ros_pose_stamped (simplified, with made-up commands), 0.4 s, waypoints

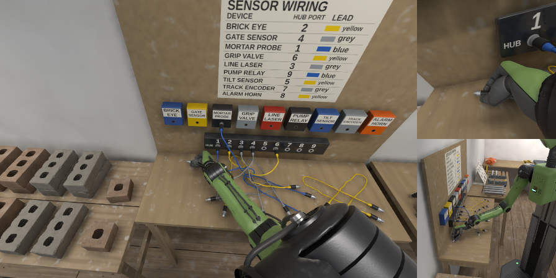R 609 -297 833, 59 39 -71, 54 -84 -1, 4, tips 16 33 125, 16 60 125, 6 44 74, -10 40 66. Base. Head -34 46. Camera 116 -46 1555, 58 -39 -72, -56 -83 0
pose: {position: {x: 0.6087, y: -0.2970, z: 0.8334}, orientation: {x: -0.887, y: -0.261, z: -0.364, w: 0.112}}
gripper: {position: 0.0040}
thumb: {thumb_x: 0.0159, thumb_y: 0.0329, thumb_z: 0.1246}
index: {index_x: 0.0155, index_y: 0.0599, index_z: 0.1255}
middle: {middle_x: 0.0061, middle_y: 0.0440, middle_z: 0.0742}
ring: {ring_x: -0.0101, ring_y: 0.0402, ring_z: 0.0662}
base: {forward: 0.0000, left: 0.0000, turn_left: 0.000}
head: {pan: -0.599, tilt: 0.800}

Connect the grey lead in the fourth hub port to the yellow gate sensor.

pose: {position: {x: 0.6027, y: -0.2929, z: 0.8411}, orientation: {x: -0.888, y: -0.259, z: -0.362, w: 0.115}}
gripper: {position: 0.0000}
thumb: {thumb_x: 0.0179, thumb_y: 0.0619, thumb_z: 0.1126}
index: {index_x: 0.0205, index_y: 0.0326, index_z: 0.1124}
middle: {middle_x: 0.0062, middle_y: 0.0441, middle_z: 0.0699}
ring: {ring_x: -0.0100, ring_y: 0.0402, ring_z: 0.0610}
